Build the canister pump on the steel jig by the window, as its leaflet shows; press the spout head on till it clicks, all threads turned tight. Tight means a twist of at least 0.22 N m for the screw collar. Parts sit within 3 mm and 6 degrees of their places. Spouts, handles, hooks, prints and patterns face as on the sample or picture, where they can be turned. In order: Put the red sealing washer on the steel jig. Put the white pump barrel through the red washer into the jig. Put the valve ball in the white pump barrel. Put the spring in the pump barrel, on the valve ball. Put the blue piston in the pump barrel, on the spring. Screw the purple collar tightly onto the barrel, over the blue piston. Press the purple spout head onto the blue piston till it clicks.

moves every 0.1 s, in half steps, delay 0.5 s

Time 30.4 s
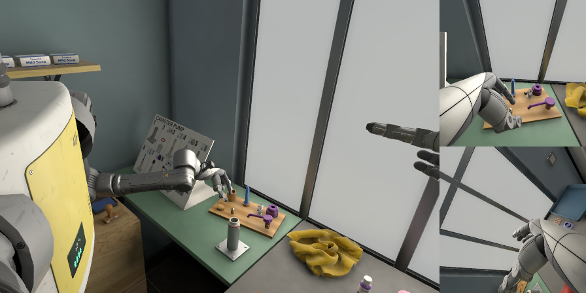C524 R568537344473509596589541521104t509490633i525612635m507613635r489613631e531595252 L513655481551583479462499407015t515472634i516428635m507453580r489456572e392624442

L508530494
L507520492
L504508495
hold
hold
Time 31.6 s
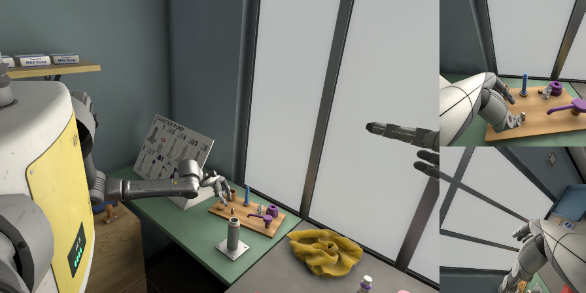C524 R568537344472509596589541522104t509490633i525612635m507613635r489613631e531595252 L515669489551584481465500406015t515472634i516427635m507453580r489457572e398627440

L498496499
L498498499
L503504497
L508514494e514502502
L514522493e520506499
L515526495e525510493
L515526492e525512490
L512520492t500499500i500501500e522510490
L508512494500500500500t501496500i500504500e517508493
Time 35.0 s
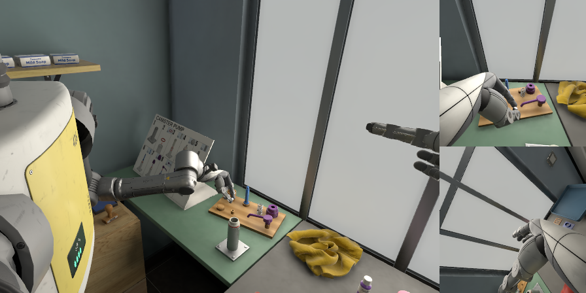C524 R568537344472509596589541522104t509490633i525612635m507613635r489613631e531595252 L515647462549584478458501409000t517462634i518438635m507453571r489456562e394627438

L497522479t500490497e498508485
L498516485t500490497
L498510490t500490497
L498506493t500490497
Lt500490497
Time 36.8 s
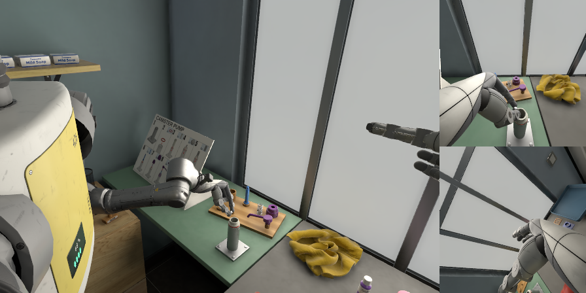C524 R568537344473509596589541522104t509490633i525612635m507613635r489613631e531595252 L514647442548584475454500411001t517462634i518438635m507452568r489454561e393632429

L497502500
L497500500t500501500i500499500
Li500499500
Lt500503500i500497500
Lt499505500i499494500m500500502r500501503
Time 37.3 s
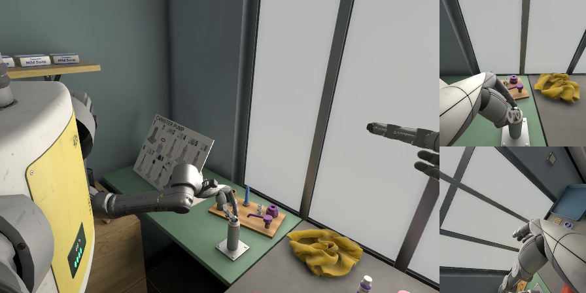C524 R568537344472509596589541522104t509490633i525612635m507613635r489613631e531595252 L517651440548584475454500411003t516463634i518437636m507452568r489454561e395633427

Lm500500505r500502506
Li499496500m500501504r500503507
Lm499501508r500502507
L498490499t500501500
L498478499m499500505r500500503
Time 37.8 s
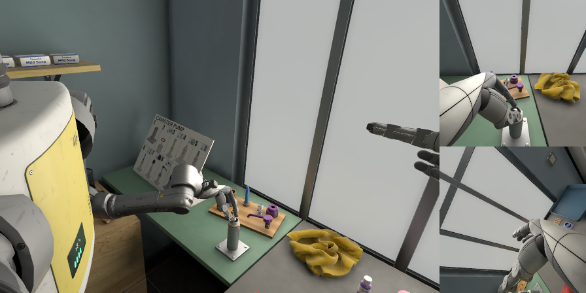C524 R568537344472509596589541522104t509490633i525612635m507613635r489613631e531595252 L517651441548584475454500411007t516466634i518434636m507452568r489454561e395633427

L505468515498494499500t499504500i499497500m500500502
L517464539498490499500t499507500i500493500m500500502
L528474562498484499500m500500502e546496529
L537494580500478500500i500496500e553498525
L539508589501476498500e556502515
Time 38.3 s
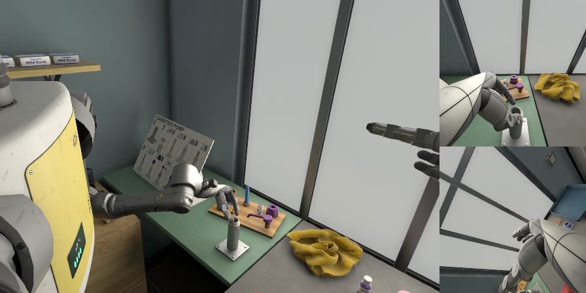C524 R568537344472509596589541522104t509490633i525612635m507613635r489613631e531595252 L517649441548584475454500411011t515469634i517429636m507453578r489457570e395633427

L539514589500476497500e556504509
L540518588500476497500e559502509
L540518588500476497500
L538526584503476497500
L537538580503474497500
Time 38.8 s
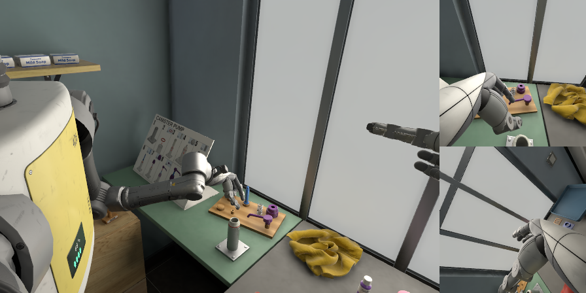C524 R569537344473509596589541521104t509490633i525612635m507613635r489613631e531595252 L525645458552583482468500405021t514476634i517423636m507453580r489457571e406633433

L533546563501478498500
L525548541501486498500
L520544520501492498500e531502492
L516540506e522502493
L510528498
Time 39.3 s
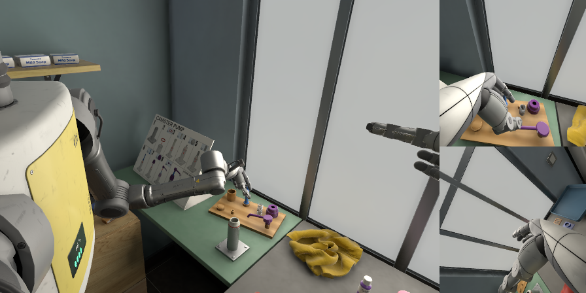C524 R568537344473509596589541521104t509490633i525612635m507613635r489613631e531595252 L536652481557582493489499401022t514476634i517423636m507453580r489457571e422633434

L505518497
L503508497
hold
L498498499
hold
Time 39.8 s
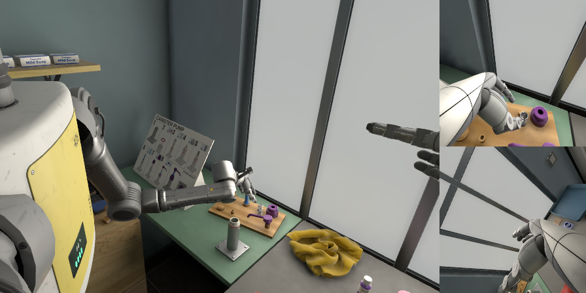C524 R568537344473509596589541522104t509490633i525612635m507613635r489613631e531595252 L542664487558582497495500400022t514476634i517423636m507453580r489457571e429633432

hold
L501502498
L507510498
L514520499
L517526499
L517524499
L515520498t500498500i499502500
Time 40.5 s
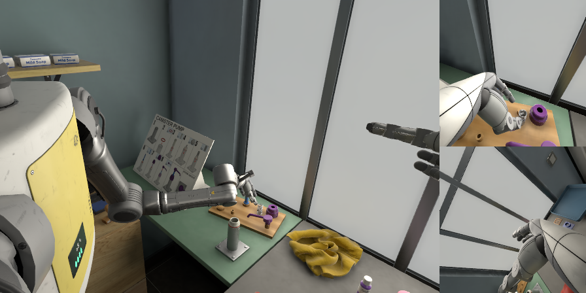C524 R568537344473509596589541522104t509490633i525612635m507613635r489613631e531595252 L543665487558582497495500400022t514476634i517423636m507453580r489457571e430634431

L508514497t501495500i500505500
L505508497t501495500i500506500
L501504498t501495500i500507500
Lt501496500i500506500
Li500506499
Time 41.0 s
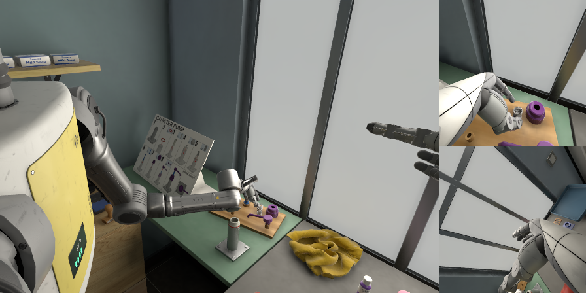C524 R569537344473509596589541522104t509490633i525612635m507613635r489613631e531595252 L547671487557582497495500400021t514476634i516423636m507453580r489457571e434634430

Lt500497500i500507499
Lt500501500i500502500
Lt500496499i500504499
L498496499t501491497i502508497m500500497r500500497
L498488499t501488497i502511497
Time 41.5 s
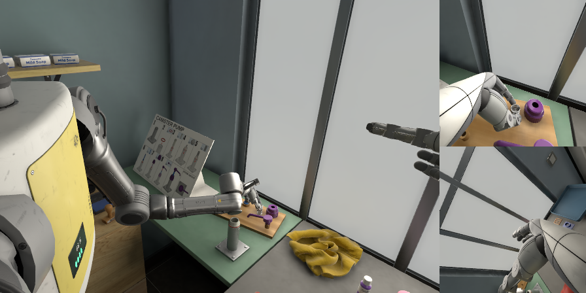C524 R568537344473509596589541522104t509490633i525612635m507613635r489613631e531595252 L548673487558582497495500400010t515469634i517432636m507453580r489457571e435634429

L498476499t501489497m500500496r500500497
L491458492500504500500t501489497i501510497m500500497r500500497e490494515
L482438481500508500500t501489497m500500497r500500497e474494520
L468426464500514500500t501489497m500500497r500500497e459496520
L457424449500518500500t501489498m500500497r500499497e445496518
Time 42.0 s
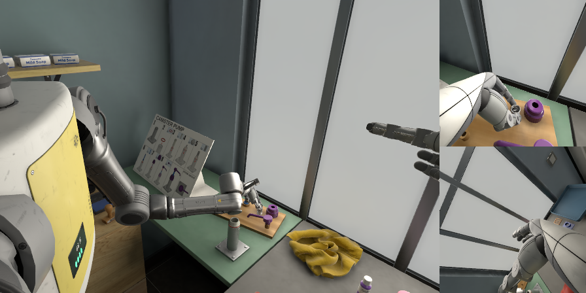C524 R568537344472509596589541522104t509490633i525612635m507613635r489613631e531595252 L548672487558582497495500400008t516468634i517434635m507453578r489457569e435634429

L448428438500522500500t501489498m500500497r500499497
L442434433500522500500t501489497m500500497r500499497
L440438432499522502500
L440440429499524502500t501489497m500500497r500499498e435488517
L440442429497524500500e436484519
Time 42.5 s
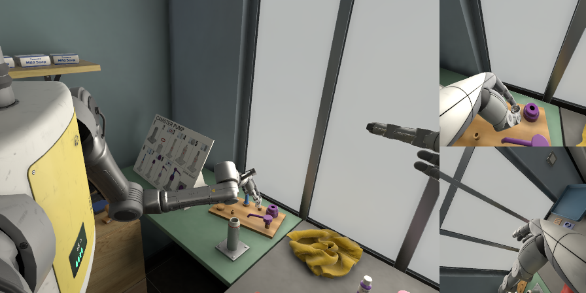C524 R568537344472509596589541522104t509490633i525612635m507613635r489613631e531595252 L542657480557582493487500401008t516468634i517435635m507453573r489456564e426633433

L438444428497524500500e439484516
L438456428500522500500t501489497m500499499r500499499e441486507
L438472428500520500500e440488498
L451494441497514500500
L469514460497508500500t501489497
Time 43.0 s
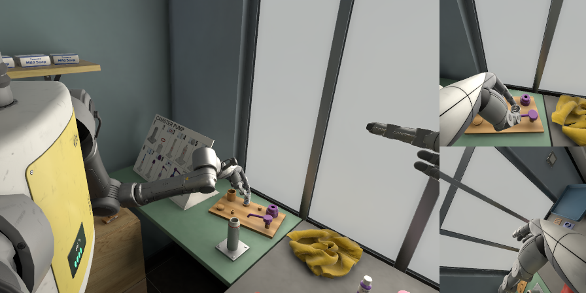C524 R568537344472509596589541522104t509490633i525612635m507613635r489613631e531595252 L527641462555582482468500405008t516468634i517434635m507453569r489455561e408631436

L481524473t501489497
L487524481t501489497
L491516486t501489497
L492510491t501489497
L494504495t501489497
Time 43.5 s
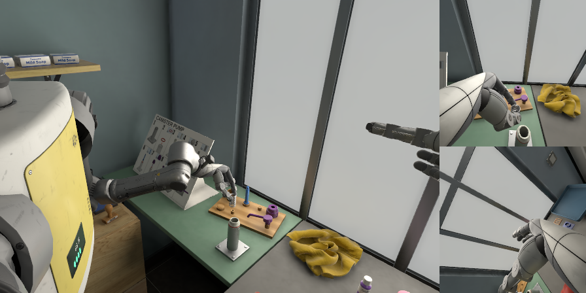C524 R568537344472509596589541522104t509490633i525612635m507613635r489613631e531595252 L514636446552582474455500411008t516468634i517434635m507452568r489454560e394629434

Lt501489497
Lt501489497
Lt501489497
Lt501489497
L498498499t501489497
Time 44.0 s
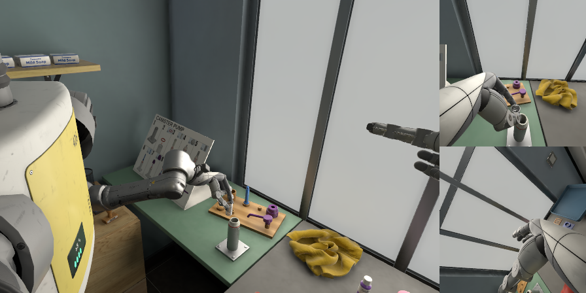C524 R568537344472509596589541522104t509490633i525612635m507613635r489613631e531595252 L512640443551582473454500411008t516468634i517434635m507452568r489454560e391631430

Lt501489497
L503500497t501489497
L508502494t501489497
L516504490t501489497
L520506489t501489497
L518508489t501489497
L512510492t501489497
L504510495t501489497
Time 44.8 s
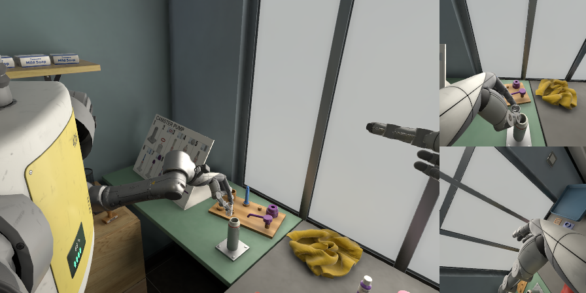C524 R568537344473509596589541522104t509490633i525612635m507613635r489613631e531595252 L513640443551582473454500411008t516468634i517434635m507452568r489454560e392631429

L498510499t501489497
L497510500t501489497
L498510499t501489497
L498508499t501489497
L498504499t501489497
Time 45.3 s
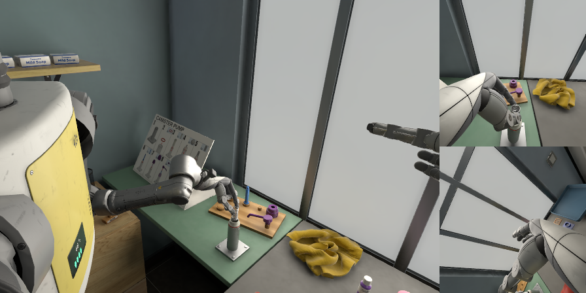C524 R569537344472509596589541522104t509490633i525612635m507613635r489613631e531595252 L517643441551582473454500411008t516468634i517434635m507452568r489454560e396633428

Lt501489497
Lt501489497
Lt501489497
Lt501489497
Lt501489497
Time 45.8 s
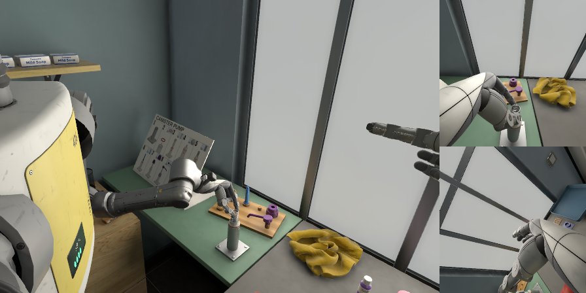C524 R568537344473509596589541522104t509490633i525612635m507613635r489613631e531595252 L517646441551582473454500411008t516468634i517434635m507452568r489454560e395633426

Lt501489497
L497500500t501489497
Lt501489497
Lt501489497
Lt501489497
Lt501489497
Lt501489497
L498502499t501489497
L498506499t501489497
L497514500t501489497
L497522500t500490497i501509497e496500499
L498522499t500496499i500504499
L498516499t500501500i501500500
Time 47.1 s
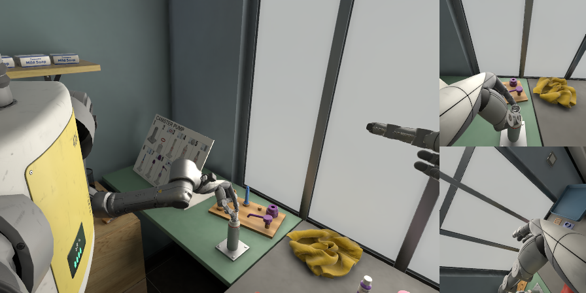C524 R568537344472509596589541522104t509490633i525612635m507613635r489613631e531595252 L517646441551582473454500411008t516468634i517434635m507452568r489454560e395633426

L498506499i500499500
hold
Lt500501500i500499500
Lt500502500i500498500
Lt499506500i499493500m500500502r500501502
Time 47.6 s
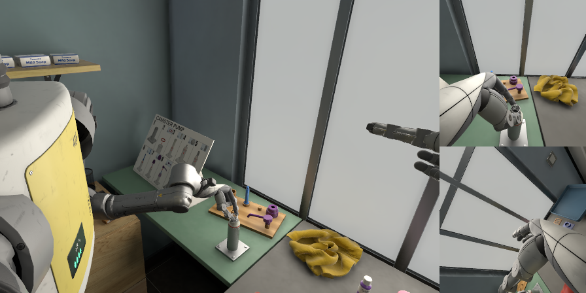C524 R568537344472509596589541522104t509490633i525612635m507613635r489613631e531595252 L517651441551582473454500411009t516468634i517434635m507452568r489454560e394634425

Li499493500m500501505r500501506
Lt500503500m500501504r500502508
Lm500501508r500502507
L498494499t500499500r500501505
L498484499m500500505r500501503
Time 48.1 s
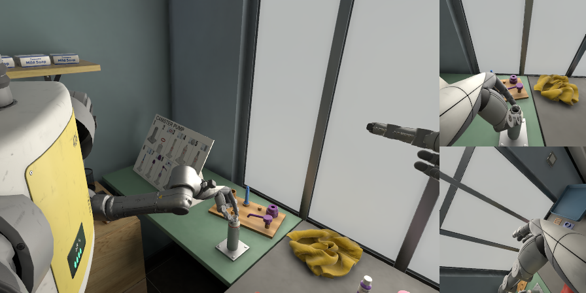C524 R568537344472509596589541522104t509490633i525612635m507613635r489613631e531595252 L517651441551582473454500411013t515471634i517431636m507452568r489454560e394634425

L499472510t500497500i500503500m500500504r500500503
L504466532t500496499i500505499m500500502r500500501
L507468559500498500500t500500501i500502500m500500502r500500501
L508478582500496500500t500500501
L512488596500494500500e518474555
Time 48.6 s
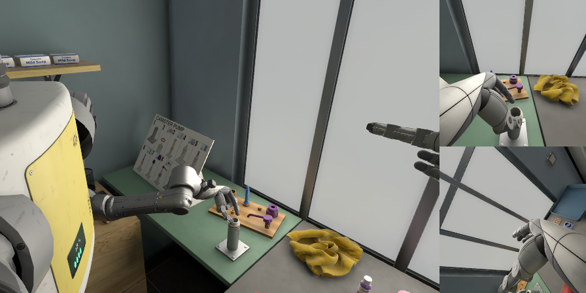C524 R568537344472509596589541522104t509490633i525612635m507613635r489613631e531595252 L517650441551582473454500411019t515474634i516424636m507453578r489456570e394634425

L513494601500494500500t500499500e519472554
L513496601503494500500e520474547
L513496601503494500500e523474544
L511498600501494498500e525474541
L513498601501494498500e528474541
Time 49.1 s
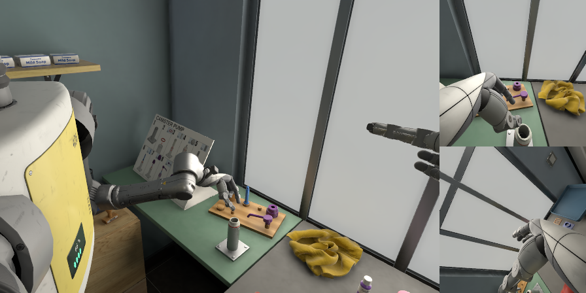C524 R568537344473509596589541522104t509490633i525612635m507613635r489613631e531595252 L520644457552582474456499410016t515473635i516427636m507454580r489457571e397629437

L512502598502494501500
L512508598502494501500
L512518587503494500500
L511526560501494498500
L512532532
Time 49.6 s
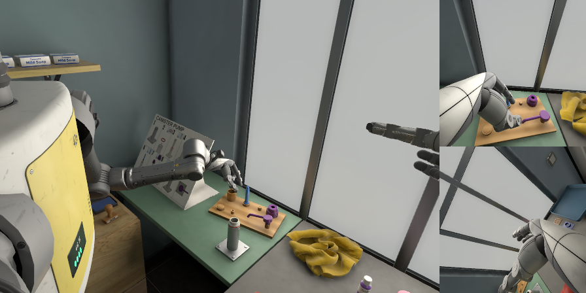C524 R568537344473509596589541521104t509490633i525612635m507613635r489613631e531595252 L523644482553581476460500408016t515472635i516427636m507454580r489457571e402621449

L515536508
L512530495
L507522492
L505512494
hold
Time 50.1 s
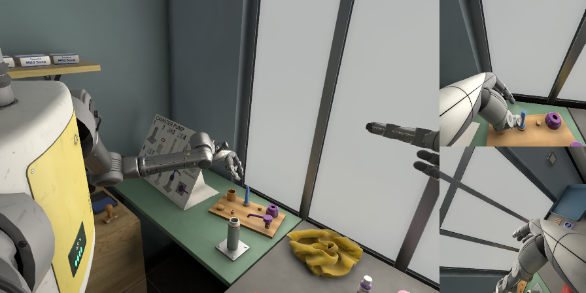C524 R568537344473509596589541521104t509490633i525612635m507613635r489613631e531595252 L527649504554582479464499407016t515472635i516427636m507454580r489457571e410618454

hold
hold
hold
hold
hold
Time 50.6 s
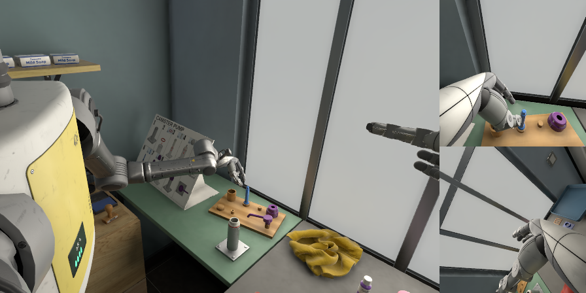C524 R568537344473509596589541522104t509490633i525612635m507613635r489613631e531595252 L530655504554582479464500407016t515472635i516427636m507454580r489457571e413620452

L498496496
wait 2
L503504497
L508514494
L514522493
L515526492
L515524492
L512518492t500497500i500503500
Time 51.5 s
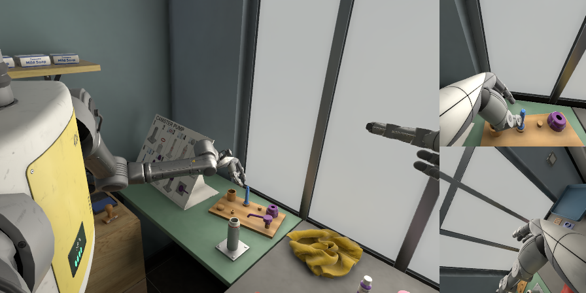C524 R568537344472509596589541522104t509490633i525612635m507613635r489613631e531595252 L530655504554582479465500407016t515472635i516427636m507454580r489457571e413621451

L509512492t501494500i500506500
L504508495i500506500
Lt501494500i501506500
Lt501495500i501506500
Lt501495500i501506500
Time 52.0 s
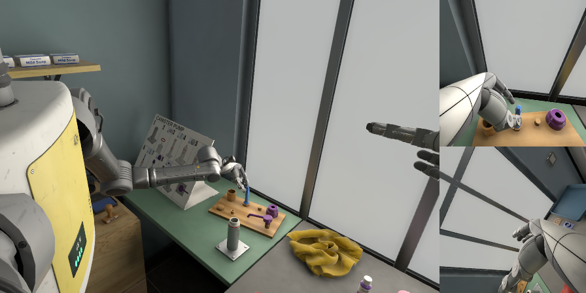C524 R568537344473509596589541522104t509490633i525612635m507613635r489613631e531595252 L534662503554582479464500407015t515471635i516427636m507454580r489457571e418623449

Lt501495500i501506500
Lt501493498i501507498m500500499r500500499
Lt501487495i502513495m500500497r500500497
L500496497t502481493i503518492m500500496
L498484496t502481493r500500497
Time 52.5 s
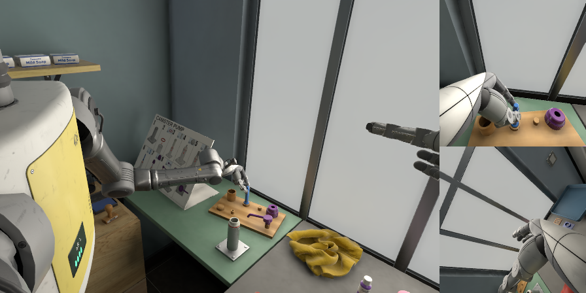C524 R568537344473509596589541522104t509490633i525612635m507613635r489613631e531595252 L535663502554582479464500407003t516464635i517435636m507453580r489457571e419624448

L498468493t502480493i503519492m500500497r500500497e497490513
L493446481t502480493m500500497r500500497
L486432461500504500500t502480493i502520493m500500497r500500497
L482424442500506500500t502479492i503520492m500500497r500499497
L478426428500506500500t502479492m500500497r500499497
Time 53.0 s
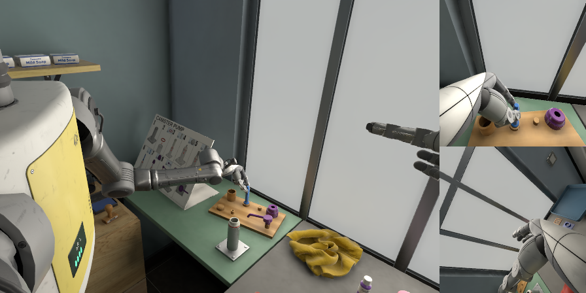C524 R568537344472509596589541522104t509490633i525612635m507613635r489613631e531595252 L535661502554582479465500406001t516462634i518437635m507453577r489457568e419623448

L474432417500506500500t502479492m500500497r500499497
L474438411500506500500t502479493m500500497
L474440408500508500500t502480493m500499497r500499498e476498497
L473440410497508500500t502480493
L473442410497508500500t502479493r500498499
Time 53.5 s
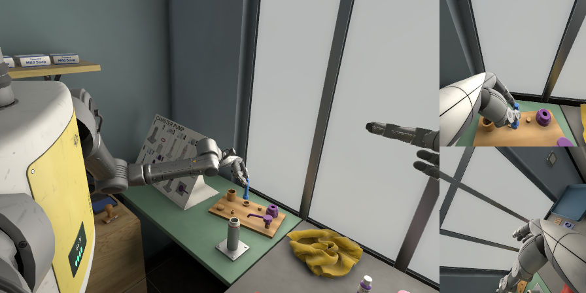C524 R568537344472509596589541522104t509490633i525612635m507613635r489613631e531595252 L531644489553582478462500408000t516462634i519437636m507453572r489456563e412622450

L474448408500508500500t503479493m500499499
L474464408500506500500t503479493
L474482414499506502500
L480502435
L489516458e492510482
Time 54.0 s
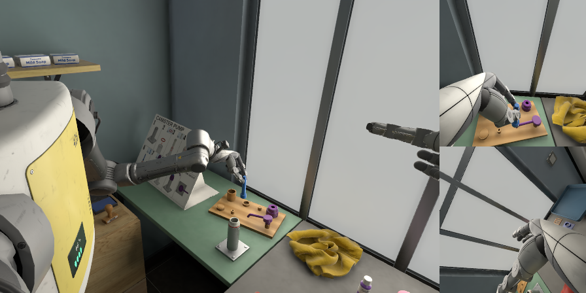C524 R568537344472509596589541522104t509490633i525612635m507613635r489613631e531595252 L525630468552582476457500410001t516462634i519437636m507452568r489454561e404622448

L491522474e490508484
L493522481e492510485
L493514486
L497508492
hold
